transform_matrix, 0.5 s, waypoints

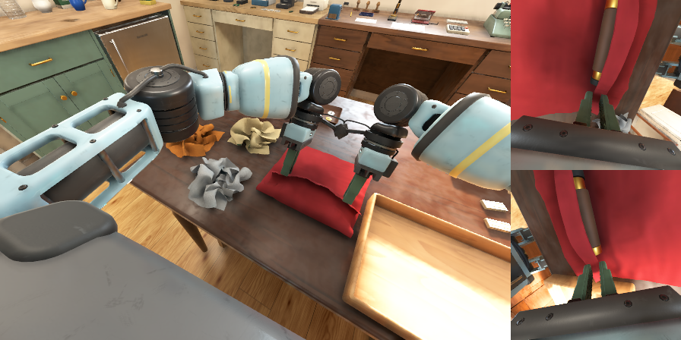R 529 -66 44, -46 7 -88, 88 -11 -47, 14. L 547 93 42, -47 6 -88, -88 11 47, 14. Base. Head 25 50. Camera 219 32 426, 58 27 -77, 42 -91 0
right matrix: 0.124 0.879 -0.461 0.529 0.992 -0.106 0.065 -0.066 0.008 -0.466 -0.885 0.044; gripper: 0.014
left matrix: -0.124 -0.876 -0.466 0.547 -0.992 0.109 0.061 0.093 -0.003 0.470 -0.883 0.042; gripper: 0.014
base: 0.000 0.000 0.000
head: 0.436 0.873

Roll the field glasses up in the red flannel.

right matrix: 0.119 0.992 -0.044 0.648 0.993 -0.118 0.020 -0.082 0.015 -0.046 -0.999 0.046; gripper: 0.036
left matrix: -0.123 -0.991 -0.057 0.666 -0.992 0.122 0.013 0.083 -0.006 0.058 -0.998 0.043; gripper: 0.036
